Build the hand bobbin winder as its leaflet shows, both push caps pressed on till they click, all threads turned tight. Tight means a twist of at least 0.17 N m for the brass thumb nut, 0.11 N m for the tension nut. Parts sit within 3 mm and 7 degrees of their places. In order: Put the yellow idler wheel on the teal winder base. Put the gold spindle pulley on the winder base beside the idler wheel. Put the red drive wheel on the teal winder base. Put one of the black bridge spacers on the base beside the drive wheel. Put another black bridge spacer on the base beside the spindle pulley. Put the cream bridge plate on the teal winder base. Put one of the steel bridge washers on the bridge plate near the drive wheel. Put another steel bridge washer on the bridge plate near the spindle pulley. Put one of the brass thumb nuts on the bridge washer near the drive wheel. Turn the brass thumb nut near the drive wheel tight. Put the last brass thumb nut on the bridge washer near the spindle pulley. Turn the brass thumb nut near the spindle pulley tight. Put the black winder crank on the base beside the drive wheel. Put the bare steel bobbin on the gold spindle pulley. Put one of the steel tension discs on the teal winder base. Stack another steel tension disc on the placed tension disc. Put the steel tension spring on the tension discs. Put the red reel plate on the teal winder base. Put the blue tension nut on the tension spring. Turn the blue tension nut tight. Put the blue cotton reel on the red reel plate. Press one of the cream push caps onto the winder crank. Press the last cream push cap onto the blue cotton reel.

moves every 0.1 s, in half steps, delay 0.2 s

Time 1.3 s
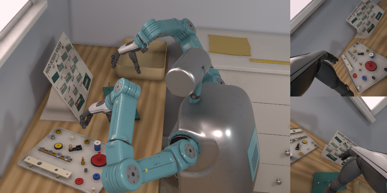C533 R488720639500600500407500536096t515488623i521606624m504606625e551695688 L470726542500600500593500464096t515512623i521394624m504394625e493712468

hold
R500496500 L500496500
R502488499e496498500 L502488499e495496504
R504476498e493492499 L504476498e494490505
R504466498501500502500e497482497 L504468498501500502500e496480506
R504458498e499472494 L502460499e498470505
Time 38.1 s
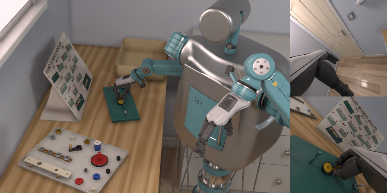C533 R481786683491599506402490516004t515537624i524557625m506555625e579727663 L553670461500600500576500565096t515512623i521394624m504394625e623667452

Rt500498500
hold
Rt500499500m500502500
R499486498i500501500
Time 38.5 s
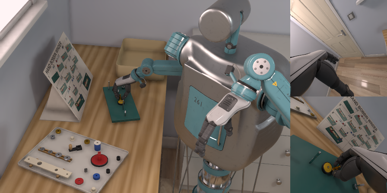C533 R481786683491599506402490516012t515534624i524561625m506560625e579727663 L553670461500600500576500565096t515512623i521394624m504394625e623667452

R499462494t500498501m501501501
R497444474500498500500t500498501i500501500m501502501
R492438445499492498500
R487450420499488498500t501498500i500501500m500502500
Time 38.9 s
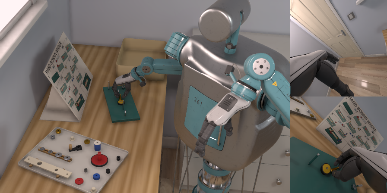C533 R481782683490599506402490516014t515533624i524562625m506561625e579726663 L553670461500600500576500565096t515512623i521394624m504394625e623667452

R484474401498484497500i500501500
R482494391498482497500t500498500i500502500
R480500387498482497500m500501500
R480500387498484497500t500498500i500502500m500501500
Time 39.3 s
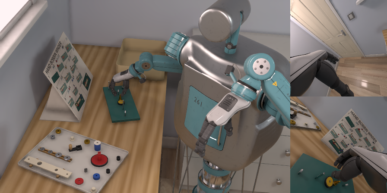C533 R479772667492600505401491509018t515531625i524563625m506564625e579727663 L553670461500600500576500565096t515512623i521394624m504394625e623667452

R480498387498484497500m500501500e456524504
R481498389498482497500t500498500i500502500m500502500e444506531
R482500391498482497500i500501500e434510530
R481502389496482497500i500501500m500502500e431530500
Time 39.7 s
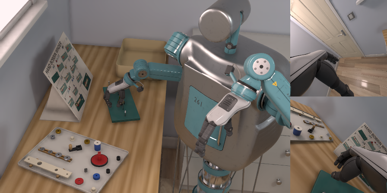C533 R474772640494600503400494495022t515528625i524565625m506565625e569734663 L553670461500600500576500565096t515512623i521394624m504394625e623667452

R482500386498484497500t500499500e431544475
R483502388498484497500t500499500i500501500m500501500e427548460
R481506389498482497500e428546453
R481510389498482497500
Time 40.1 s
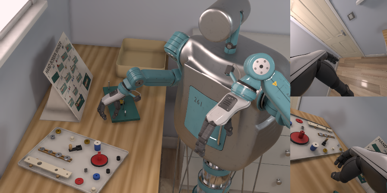C533 R471772617496600502402496483024t515527625i524566626m506567625e554742659 L553670461500600500576500565096t515512623i521394624m504394625e623667452

R481512389498482497500
R482516391498484497500t500499500i500501500
R483518395498484497500
R486520409499486498500
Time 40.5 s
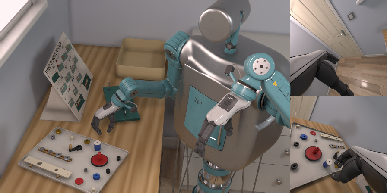C533 R467774596498600500404498472025t515527625i524567626m506567625e543749650 L553670461500600500576500565096t515512623i521394624m504394625e623667452

R491522434499490498500
R495518462499494498500
hold
hold
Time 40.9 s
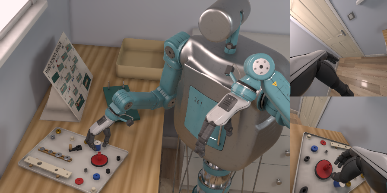C533 R464779577500600500407500463026t515526625i524568626m506567625e534753638 L553670461500600500576500565096t515512623i521394624m504394625e623667452

hold
hold
R505514493
R507526484
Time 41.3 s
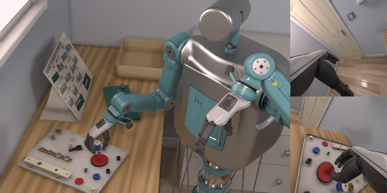C533 R464780576500600500408500462026t515526625i524568626m506567625e533753637 L553670461500600500576500565096t515512623i521394624m504394625e623667452

R507532487
R503528494
R500518500
R500506500
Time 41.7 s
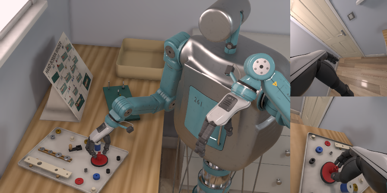C533 R465785573500600500408500462026t515526625i524568626m506567625e535753636 L553670461500600500576500565096t515512623i521394624m504394625e623667452

R500502500
Rt500504500i500497500m500497500
Rt500506500i500494500m500495500
Rm500495500
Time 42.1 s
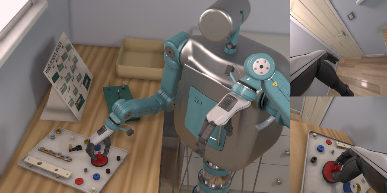C533 R465786573500600500408500462026t515526625i524568626m506567625e535753636 L553670461500600500576500565096t515512623i521394624m504394625e623667452

Rt500505500i500494500m500495500
Rt500505500i500494500m500495500
Rt500505500i500494500m500495500
Rt500502499i499498499m500499499
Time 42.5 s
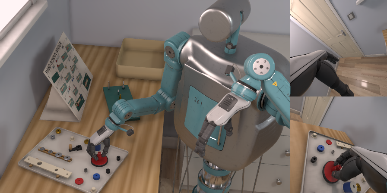C533 R465786573500600500408500462014t515532625i524561626m506561626e535753636 L553670461500600500576500565096t515512623i521394624m504394625e623667452

Rt501511496i498495498m500495497
Rt502521492i498491496m499491495
Rt503527489i498487495m499488494
hold
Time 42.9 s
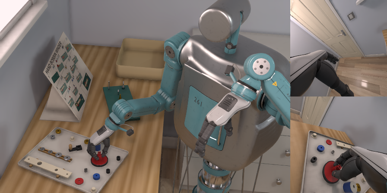C533 R465786573500600500408500462010t515534624i524559626m507559625e535753636 L553670461500600500576500565096t515512623i521394624m504394625e623667452

Ri497487495
Rt504524490m499488495
hold
hold
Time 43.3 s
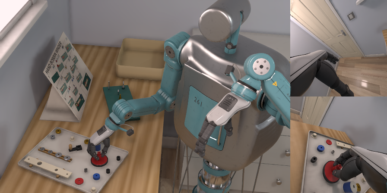C533 R465786573500600500408500462009t514535624i524559625m506559625e535753636 L553670461500600500576500565096t515512623i521394624m504394625e623667452

R500488500
R499476503
R498460508
R498446517
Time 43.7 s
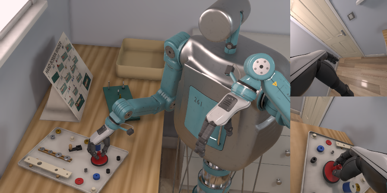C533 R465784574500600500408500462008t515536624i524559625m505558625e535753636 L553670461500600500576500565096t515512623i521394624m504394625e623667452

R500428528500498500500
R498414538500496500500
R496414555500496500500
R494426572500496500500
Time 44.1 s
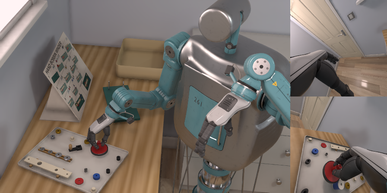C533 R465770579500600499408500461008t516536624i524559625m505558625e531752638 L553670461500600500576500565096t515512623i521394624m504394625e623667452

R494452591502494499500t501524491i497486495
R493476602502494499500
R493490607502494499500
R493496607500492500500
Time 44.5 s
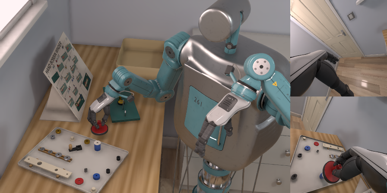C533 R464759594500600500410500457008t515536624i524559626m505558625e529749646 L553670461500600500576500565096t515512623i521394624m504394625e623667452

R497500609500492500500
R503502608500494500500
R518500607500494500500
R533500603502494499500
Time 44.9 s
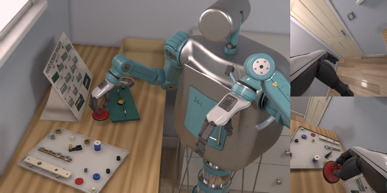C533 R463758617500600499412500453008t515536624i524559626m505559625e538743660 L553670461500600500576500565096t515512623i521394624m504394625e623667452

R542504600503494501500
R545508596502494499500e576472513
R547514595500494500500
R547518595500492500500
